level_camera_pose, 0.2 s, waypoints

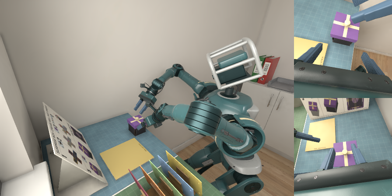R -40 475 832, -56 66 -49, -66 0 75, 45. L 16 515 740, -40 74 54, 80 -1 60, 110. Base. Camera 624, 1 42 91, 100 -3 0
R490619458444566451434500575045 L504629435460574554580499560110 B500500500

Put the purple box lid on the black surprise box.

R491614459444566451434500575045
